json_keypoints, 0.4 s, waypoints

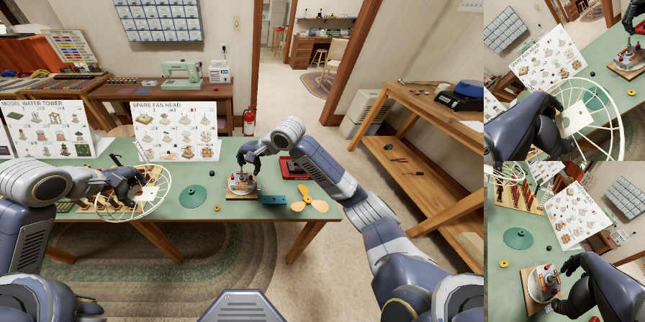R 514 -31 171, 1 1 -100, 74 67 1, 52, tips 15 13 124, 24 80 125, 7 81 125, -10 40 66, -21 39 59. L 382 308 195, 0 -6 -100, -100 0 0, 33, tips 15 -14 124, 16 -79 125, 6 -45 63, -10 -42 56, -22 -42 51. Base. Head 0 45. Camera 106 -8 610, 71 0 -70, 0 -100 -1
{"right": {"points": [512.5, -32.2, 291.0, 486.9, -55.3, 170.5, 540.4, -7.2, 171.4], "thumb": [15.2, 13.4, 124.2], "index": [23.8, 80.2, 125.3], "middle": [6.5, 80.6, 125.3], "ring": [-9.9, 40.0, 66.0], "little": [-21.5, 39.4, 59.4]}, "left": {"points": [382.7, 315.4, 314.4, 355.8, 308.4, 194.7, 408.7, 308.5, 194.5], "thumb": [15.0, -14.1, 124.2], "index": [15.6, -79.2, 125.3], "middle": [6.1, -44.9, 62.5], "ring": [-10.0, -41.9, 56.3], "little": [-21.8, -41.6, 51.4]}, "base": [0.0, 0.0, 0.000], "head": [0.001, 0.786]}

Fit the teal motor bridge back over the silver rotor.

{"right": {"points": [474.4, -164.9, 275.8, 435.6, -165.1, 156.4, 505.3, -139.8, 156.7], "thumb": [15.3, 12.1, 124.2], "index": [23.7, 81.1, 125.3], "middle": [6.5, 81.4, 125.3], "little": [-20.8, 39.4, 58.8]}, "left": {"points": [383.0, 316.4, 314.4, 363.6, 309.3, 194.6, 401.5, 309.5, 194.5], "thumb": [16.0, -28.3, 122.5], "index": [16.4, -64.2, 123.3], "middle": [6.1, -44.9, 62.4], "ring": [-10.4, -41.4, 56.8], "little": [-21.3, -41.2, 51.7]}, "base": [-0.1, 0.0, 0.000], "head": [-0.001, 0.786]}
